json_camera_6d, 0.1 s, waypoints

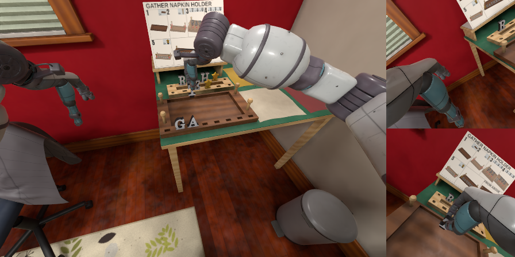R -6 -199 619, -2 61 79, -27 -77 58, 9, tips 22 42 154, 30 73 155, 5 71 155. L -397 -77 504, 0 67 75, 23 73 -65, 119, tips 22 14 152, 30 -130 154, 6 -130 154. Base. Camera 459, 0 -67 -75
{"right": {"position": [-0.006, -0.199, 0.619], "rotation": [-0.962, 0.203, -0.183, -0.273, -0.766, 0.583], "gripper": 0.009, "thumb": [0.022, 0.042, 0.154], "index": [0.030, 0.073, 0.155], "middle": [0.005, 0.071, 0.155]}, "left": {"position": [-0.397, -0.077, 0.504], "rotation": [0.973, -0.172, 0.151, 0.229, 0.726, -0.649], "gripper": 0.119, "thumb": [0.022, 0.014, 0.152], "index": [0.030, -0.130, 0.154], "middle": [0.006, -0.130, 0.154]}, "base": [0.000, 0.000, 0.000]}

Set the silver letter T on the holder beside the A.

{"right": {"position": [0.002, -0.182, 0.604], "rotation": [-0.969, 0.179, -0.170, -0.246, -0.763, 0.598], "gripper": 0.000, "thumb": [0.022, 0.052, 0.151], "index": [0.029, 0.067, 0.153], "middle": [0.006, 0.066, 0.153]}, "left": {"position": [-0.397, -0.077, 0.504], "rotation": [0.973, -0.171, 0.152, 0.229, 0.726, -0.649], "gripper": 0.119, "thumb": [0.022, 0.014, 0.152], "index": [0.030, -0.130, 0.154], "middle": [0.006, -0.130, 0.154]}, "base": [0.000, 0.000, 0.000]}
